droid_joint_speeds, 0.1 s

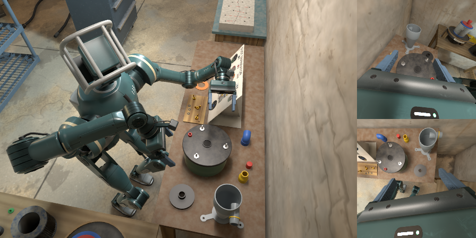R joints -15 141 50 109 -45 68 21, 408 -147 444, 38 22 -90, 51 -86 0, 110. L joints 41 40 -3 108 -84 88 -24, 481 198 328, 34 -83 -44, -92 -40 5, 91. Torso joints 306. Base. Camera 648 -552 1198, -28 55 -78, 90 44 -1

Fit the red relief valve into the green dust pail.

[0.00, 0.00, 0.00, 0.00, 0.00, -0.01, 0.00, 0.00, 0.16, -0.16, -0.43, -0.47, -0.53, 0.02, -0.22, 0.27, 0.002, 0.000, 0.000, 0.00]
